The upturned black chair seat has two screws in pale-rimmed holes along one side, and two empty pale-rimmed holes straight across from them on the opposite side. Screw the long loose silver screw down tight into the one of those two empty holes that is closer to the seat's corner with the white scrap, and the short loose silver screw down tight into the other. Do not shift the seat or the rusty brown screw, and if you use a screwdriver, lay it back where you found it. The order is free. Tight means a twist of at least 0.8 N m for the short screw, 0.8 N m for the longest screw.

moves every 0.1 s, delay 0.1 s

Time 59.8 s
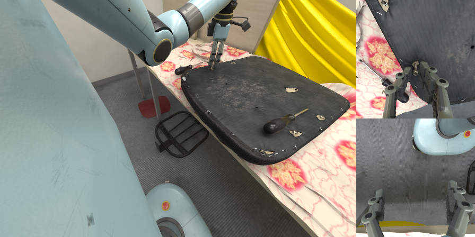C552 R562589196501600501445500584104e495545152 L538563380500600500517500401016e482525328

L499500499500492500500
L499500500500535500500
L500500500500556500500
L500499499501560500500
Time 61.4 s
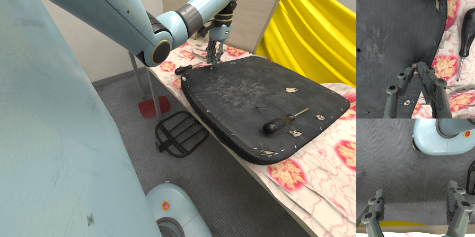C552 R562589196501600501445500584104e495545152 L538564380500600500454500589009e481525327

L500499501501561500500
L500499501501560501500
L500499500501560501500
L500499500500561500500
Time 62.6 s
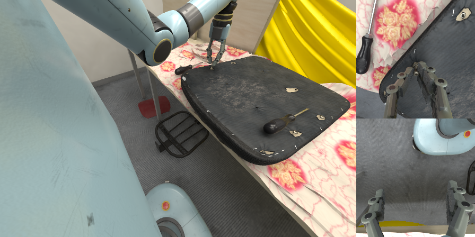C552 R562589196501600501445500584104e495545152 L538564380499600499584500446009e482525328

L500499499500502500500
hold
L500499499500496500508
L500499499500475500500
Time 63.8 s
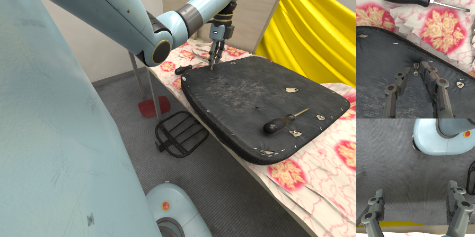C552 R562589196501600501445500584104e495545152 L538564380501600500557500582017e481525327

L500499500500439500500
L500499499499439500500
L500500500499440500500
L500500500500440500500
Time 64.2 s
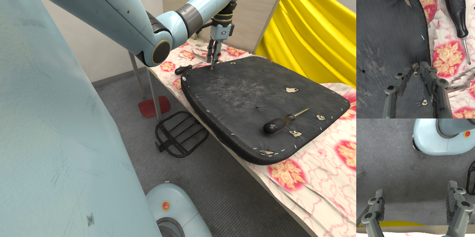C552 R562589196501600501445500584104e495545152 L538564380500600500462500592017e481525327

L500500500500439500500
L500499500500439500500
L500499500500440499500
L500499500500440499500
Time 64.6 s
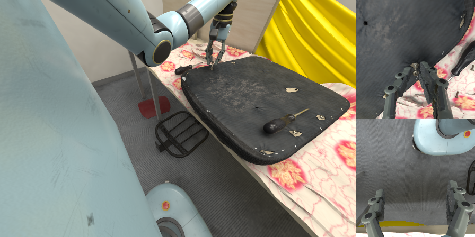C552 R562589196501600501445500584104e495545152 L538564380500600501404500529017e481525327

L499500500499439500500
L499500500499439500500
L500500500500440500500
L500499500500440500500
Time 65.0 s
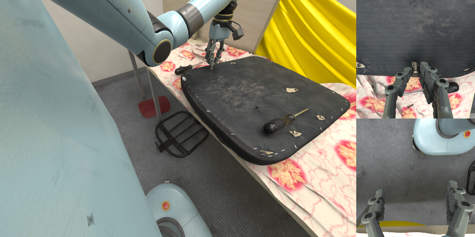C552 R562589196501600501445500584104e495545152 L538564380499600500418500443017e481525327

L500499499500439499500
L499500500500439499500
L499500500499440500500
L500499500499440500500
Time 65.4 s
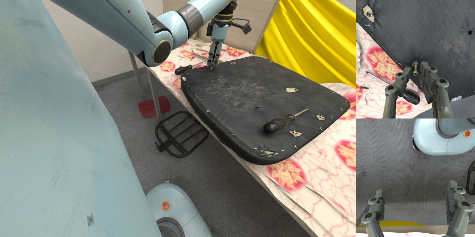C552 R562589196501600501445500584104e495545152 L538564380500600500492500400017e481525327

L500499499500447500491
L500500499500489500500
L500500500500534500500
L500500500500556500500
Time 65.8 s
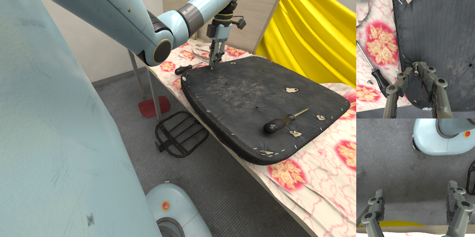C552 R562589196501600501445500584104e495545152 L538564380500600500512500401009e482525327

L500499499501560500500
L499499499501561500500
L499500500500561500500
L499499500500561500500
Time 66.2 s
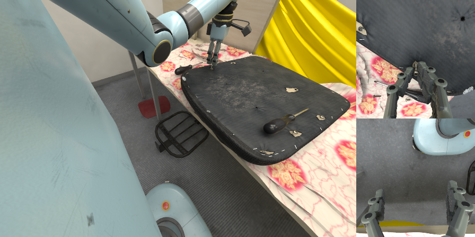C552 R562589196501600501445500584104e495545152 L538564380500600500430500428009e481525327

L499499500500561500500
L499499500501560501500
L499499500501560501500
L499499500501561500500
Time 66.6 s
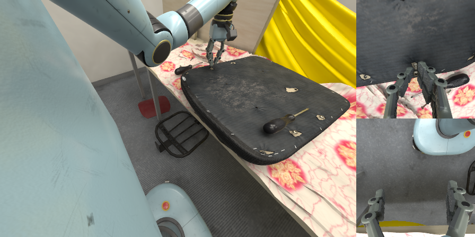C552 R562589196501600501445500584104e495545152 L538564380500600501400500509009e481525327

L499499500500561500500
L499499500500560501500
L499499500501560501500
L499499500501561500500
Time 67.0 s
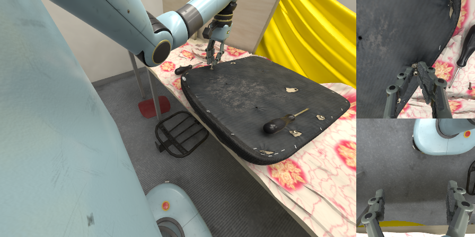C552 R562589196501600501445500584104e495545152 L538564380500600500445500583009e481525327

L499499501500561500500
L500499501500560500500
L500499500501560500500
L500499500501561500500
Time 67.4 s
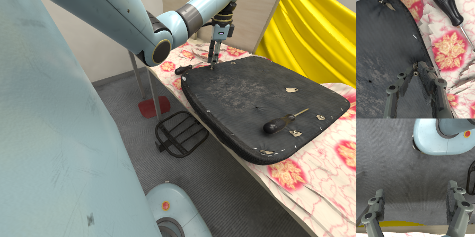C552 R562589196501600501445500584104e495545152 L538564380501600499530500595009e481525327

L500499500501561500500
L500499500501561500500
L500499500501560500500
L500499500500560500500
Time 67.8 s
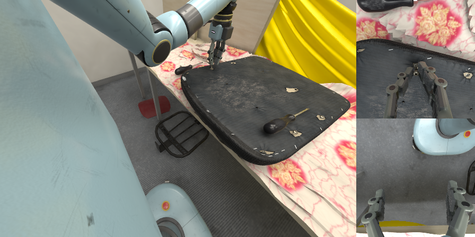C552 R562589196501600501446500584104e495545152 L538564380500600500593500537009e481525327

L500499500500561500500
L500499500501561500500
L500499500501556500500
L500499500500536500500
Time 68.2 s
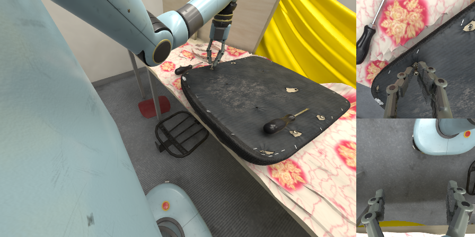C552 R562589196501600501445500584104e495545152 L538564380500600500588500453009e481525327

L500499500500514500500
hold
hold
L500499499500475500508
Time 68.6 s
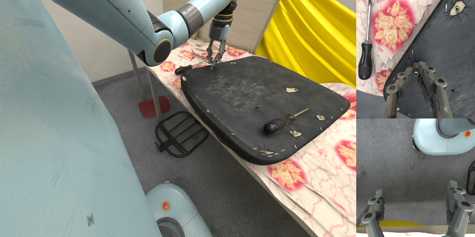C552 R562589196501600501445500584104e495545152 L538564380500600500581500442009e481525327

L500499499500450500500
L500499500499440500500
L500500500499440500500
L500500500500439500500
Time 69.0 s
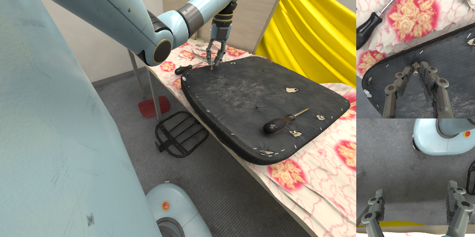C552 R562589196501600501445500584104e495545152 L538564380500600499598500518017e481525328

L500500499500439500500
L499500499500440500500
L499500500500440500500
L500499500500439500500
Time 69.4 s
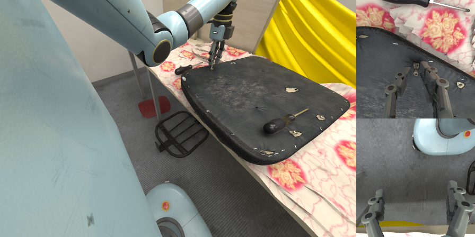C552 R562589196501600501445500584104e495545152 L538564380500600500548500588017e481525327

L500499500500439499500
L500499500500440499500
L500500500499440500500
L500500500499439500500
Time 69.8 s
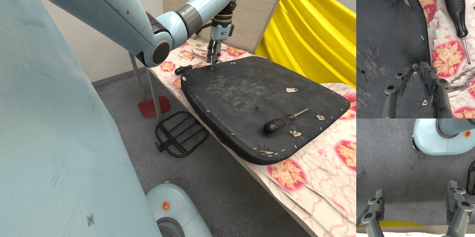C552 R562589196501600501445500584104e495545152 L538564380500600500462500593017e481525327

L500500500500439500500
L500499500500440500500
L500499500500440499500
L500499500500439499500
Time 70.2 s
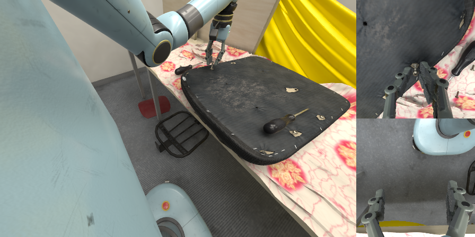C552 R562589196501600501445500584104e495545152 L538564380500600501404500529017e481526327

L499500500499439500500
L500500500499439500500
L500500500500440500500
L500499499500440500500
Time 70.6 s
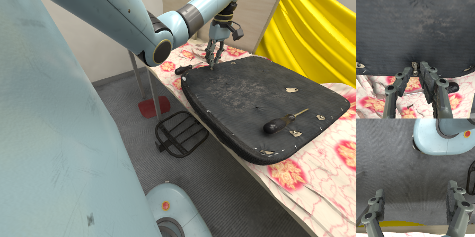C552 R562589196501600501445500584104e495545152 L538564380499600500418500443017e481525327

L499499499500439499500
L500500500500439499500
L500500500499440500500
L500499500499440500500
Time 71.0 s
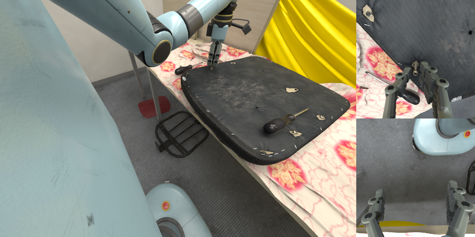C552 R562589196501600501445500584104e495545152 L538564380500600500482500402017e481525327

L500499500500448500491
L499500500500489500500
L500500500500533500500
L500500499501556500500
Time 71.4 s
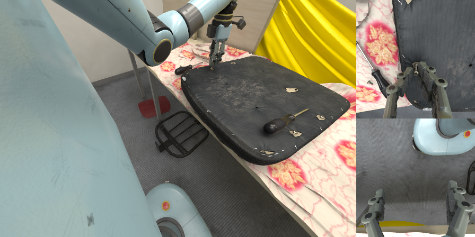C552 R562589196501600501445500584104e495545152 L538564380500600500522500402010e482525327

L500500499501561500500
L499500499500561500500
L499500499500560501500
L499500500500560501500
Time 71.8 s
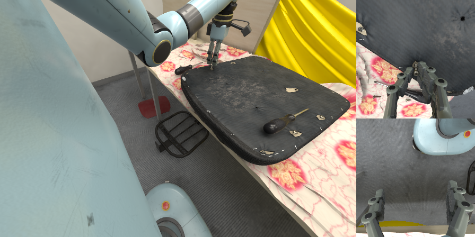C552 R562589196501600501445500584104e495545152 L538564380500600500430500428009e481525327

L499500500500561500500
L499500500500561500500
L499500500501561500500
L499499500501560500500
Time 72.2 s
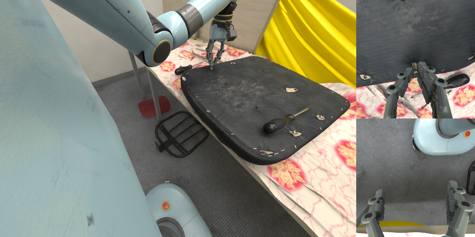C552 R562589196501600501445500584104e495545152 L538564380500600500400500510009e481526327

L499499500501560501500
L499500500501561501500
L499500500500561501500
L499499500500560500500
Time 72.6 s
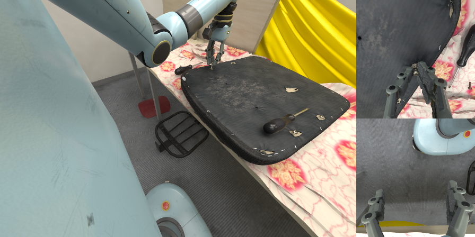C552 R562589196501600501445500584104e495545152 L538564380500600500445500583009e481526327

L500499501500560500500
L500500501501561500500
L500499500501561500500
L500499500501561500500
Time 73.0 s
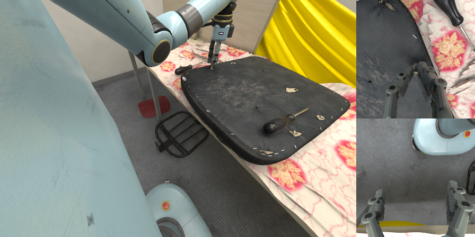C552 R562589196501600501445500584104e495545152 L538564380501600500530500595009e481525327

L500500501501560500500
L500500500501560500500
L500499500501561500500
L500500500500561500500
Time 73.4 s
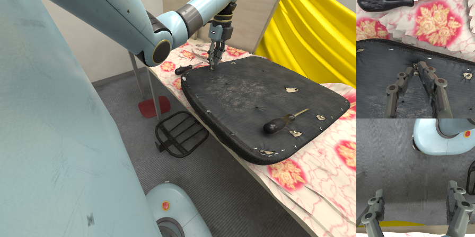C552 R562589196501600501446500584104e495545152 L538564380500600500593500537009e481525327

L500500500500561500500
L500499500501560500500
L500499500501556500500
L500500499500536500500
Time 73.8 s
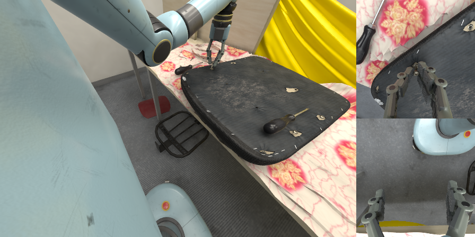C552 R562589196501600501445500584104e495545152 L538564380500600500592500461009e481525327

L500500499500514500500
hold
hold
L500499499500475500508
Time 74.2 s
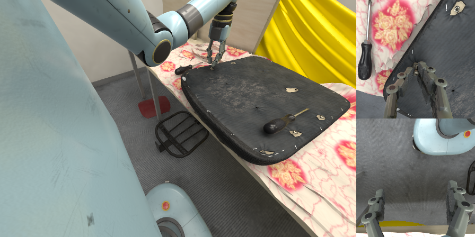C552 R562589196501600501445500584104e495545152 L538564380500600500582500442009e481525327

L500499499499450500500
L500499500499440500500
L500499501500440500500
L500500500500439500500
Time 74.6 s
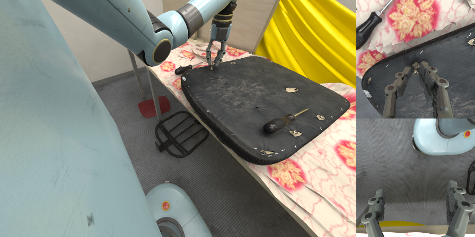C552 R562589196501600501445500584104e495545152 L538564380500600499598500518017e481525328

L500500499500439500500
L500500500500440500500
L500500500500440500500
L500499500499439499500
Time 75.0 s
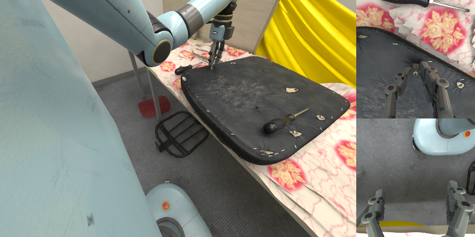C552 R562589196501600501445500584104e495545152 L538564380500600500548500588017e481525327

L500499500499439499500
L499499500500440500500
L500500500500440500500
L500500500499439500500
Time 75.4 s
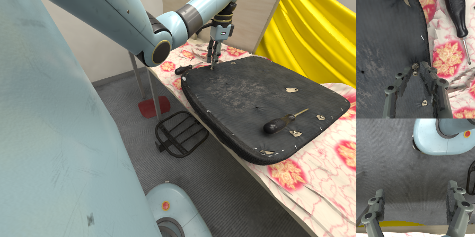C552 R562589196501600501445500584104e495545152 L538564380500600501462500593017e481526327

L500500500499439500500
L500499500500440500500
L500499499500440500500
L499499499500439500500
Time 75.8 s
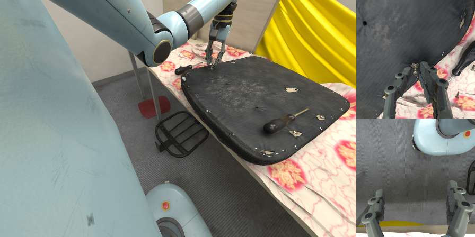C552 R562589196501600501445500584104e495545152 L538564380500600501404500529017e481525327

L499500500500439499500
L500500500500440499500
L500500500499440500500
L500499500499439500500
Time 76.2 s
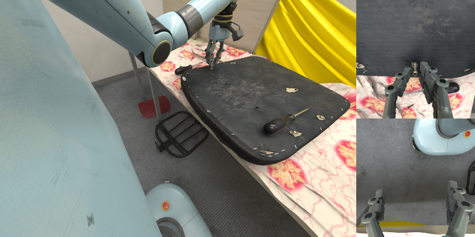C552 R562589196501600501445500584104e495545152 L538564380500600500417500444017e481525327

L500499500500439500500
L499500500500440500500
L500500500500440500500
L500500500500439500500
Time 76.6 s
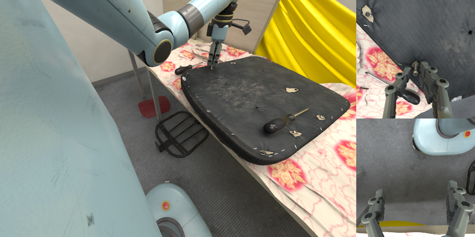C552 R562589196501600501445500584104e495545152 L538564380499600500492500400017e482525327

L500500500500447499491
L499500500500489499500
L499499500500534500500
L500499499500556500500
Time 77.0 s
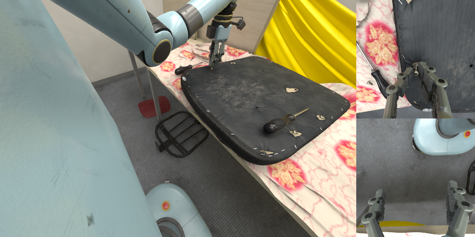C552 R562589196501600501445500584104e495545152 L538564380500600500522500402010e481525327

L500499499501560500500
L500499499501561500500
L500499499500561501500
L500499500500561501500
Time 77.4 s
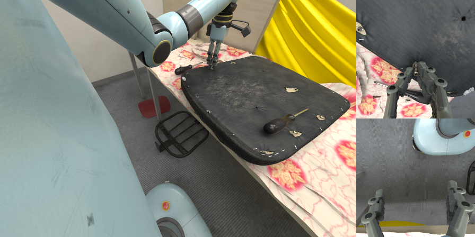C552 R562589196501600501445500584104e495545152 L538564380500600500430500428009e481525327

L499499500500561500500
L499499500500561500500
L499499500501560500500
L499498500501560500500
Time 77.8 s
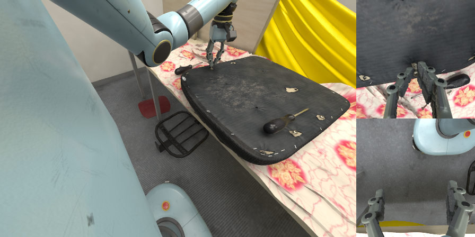C552 R562589196501600501445500584104e495545152 L538564380500600500400500498008e481525327

L499498500501561500500
L499499500500561501500
L499499500501560501500
L499498500501560500500
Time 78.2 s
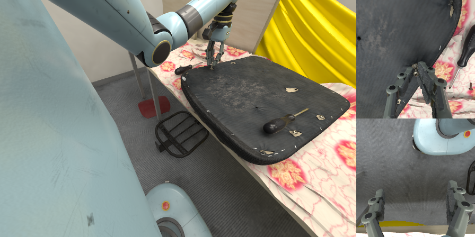C552 R562589196501600501445500584104e495545152 L538565380500600500445500583008e481526327

L499498500500561500500
L500499501500561500500
L500498501501560500500
L500498500501560500500
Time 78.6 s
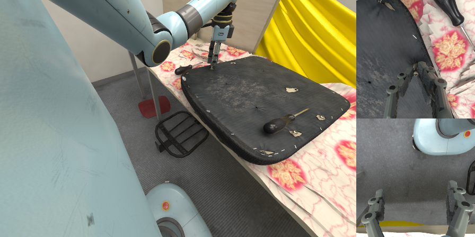C552 R562589196501600501445500584104e495545152 L538565380501600499530500595008e481525327

L500499500501561500500
L500498500501561500500
L500498500501561500500
L500499500501561500500
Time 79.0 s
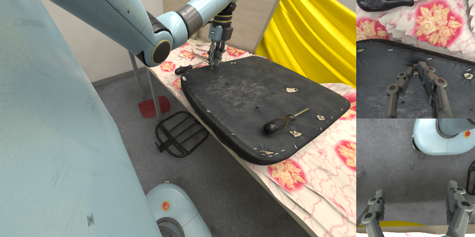C552 R562589196501600501446500584104e495545152 L538565380500600500593500536008e481525327

L500499500500560500500
L500499500500560500500
L500499500500557500500
L500498499501536500500
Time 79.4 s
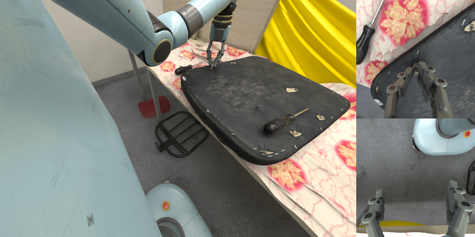C552 R562589196501600501445500584104e495545152 L538565380500600499588500452008e481525327

L500498499500513500500
L500499500500502500500
hold
L500498499500496500508
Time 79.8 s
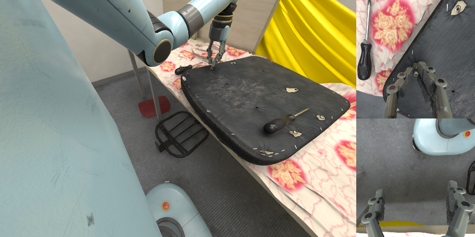C552 R562589196501600501445500584104e495545152 L538565380500600500582500442008e481525327

L500498499500475500500
L500499499500453500500
L499500500500442500500
L499500500500440500500
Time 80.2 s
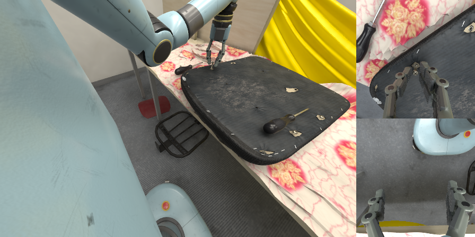C552 R562589196501600501445500584104e495545152 L538564380500600500600500495017e481525327

L500500500500439499500
L500500500499439499500
L500499500499439500500
L500499500499440500500
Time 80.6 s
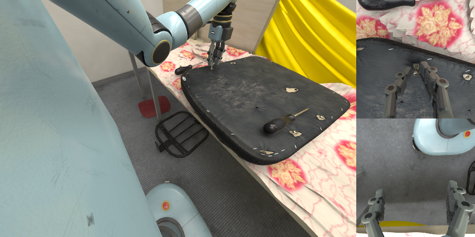C552 R562589196501600501445500584104e495545152 L538564380501600500574500567017e481525327

L500500499500440500500
L500500500500439500500
L500499500500439500500
L500499500499440500500
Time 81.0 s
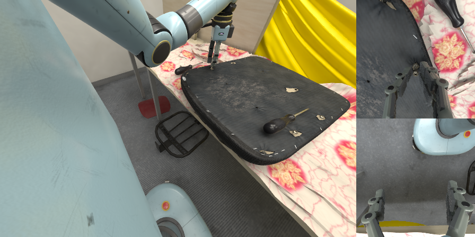C552 R562589196501600501445500584104e495545152 L538564380500600500483500599017e481526327

L500500500499440500500
L500500500500439500500
L500499499500439500500
L500499499500440499500
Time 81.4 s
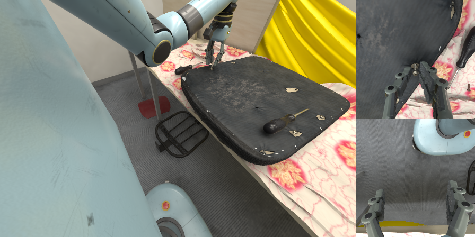C552 R562589196501600501445500584104e495545152 L538564380500600500413500549017e481526327

L500500500500440499500
L499500501500439500500
L500499500499439500500
L500499500499440500500
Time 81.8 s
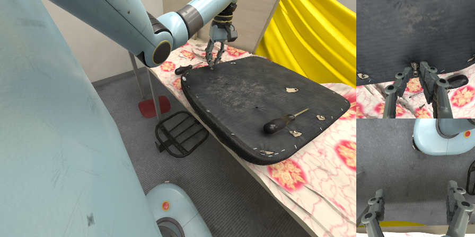C552 R562589196501600501445500584104e495545152 L538564380500600501404500473017e481526327

L500500500500440500500
L499500500500439500500
L499500499500439499500
L499500500500440500500
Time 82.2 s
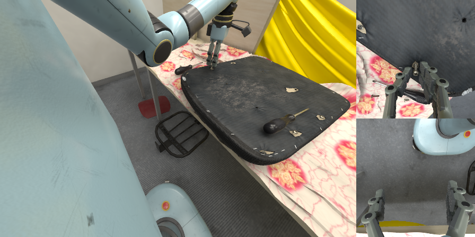C552 R562589196501600501445500584104e495545152 L538564380500600500471500404017e481525327

L500500500500440500500
L501499500500447500492
L500499499500489500500
L500499500500534500500
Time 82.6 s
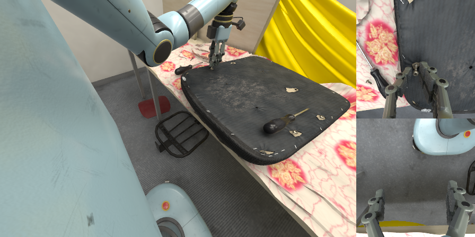C552 R562589196501600501445500584104e495545152 L538564380499600500530500405010e482525327

L500500500500556500500
L500500499500560500500
L499499499500561500500
L499499499500561500500
